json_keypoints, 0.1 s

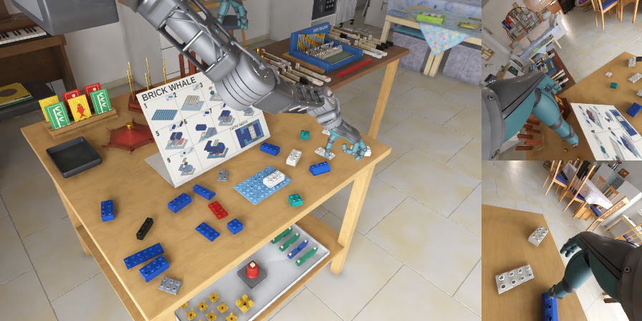R 578 -464 54, -1 1 -100, 69 -72 -1, 80, tips 15 -1 124, 23 94 125, 6 94 125, -10 40 66. L 455 -51 377, 0 0 -100, -100 0 0, 96, tips 15 12 123, 21 -106 124, 4 -106 125, -13 -107 122. Base. Camera -263 -931 747, 51 59 -62, 76 -65 0
{"right": {"points": [579.0, -465.4, 173.8, 543.4, -428.3, 54.4, 612.8, -500.5, 53.2], "thumb": [14.7, -0.8, 124.2], "index": [23.4, 94.4, 125.3], "middle": [6.2, 94.3, 125.1], "ring": [-10.0, 40.1, 65.7]}, "left": {"points": [455.0, -51.1, 496.7, 396.8, -51.0, 376.8, 512.8, -51.0, 376.6], "thumb": [15.1, 12.0, 123.1], "index": [21.1, -105.7, 124.2], "middle": [4.0, -106.2, 125.3], "ring": [-12.5, -106.8, 121.6]}, "base": [0.0, 0.0, 0.000]}

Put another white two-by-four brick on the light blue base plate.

{"right": {"points": [581.5, -465.3, 174.9, 546.0, -428.0, 55.4, 615.5, -500.4, 54.3], "thumb": [14.7, -0.7, 124.2], "index": [23.5, 94.6, 125.3], "middle": [6.2, 94.8, 125.7], "ring": [-9.9, 40.1, 65.8]}, "left": {"points": [456.8, -51.0, 497.4, 398.8, -51.0, 377.4, 514.8, -51.0, 377.4]}, "base": [28.9, 0.0, 0.000]}
